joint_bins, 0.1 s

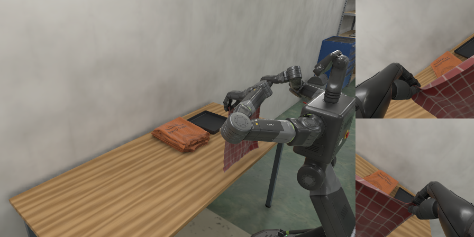R joints 80 40 -46 139 48 -115 69, 399 -152 425, 36 0 -93, 93 0 36, 0, tips 18 40 125, 21 53 126, 6 50 126, -13 47 122, -27 49 109. L joints 107 59 -76 140 60 -91 77, 400 188 424, 36 0 -93, -93 1 -36, 0, tips 15 -45 124, 21 -53 126, 2 -48 126, -13 -47 122, -28 -49 110. Torso joints 364. Base. Camera -275 1353 992, 60 -68 -43, -74 -67 2

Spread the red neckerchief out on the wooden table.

128 128 128 128 128 128 128 0 128 128 128 128 128 128 128 128 128 128 128 128 128 128 128 128 128 128 128 128 128 128 0 128 128 128 128 128 128 128 128 128 128 128 128 128 128 128 128 128 128 128
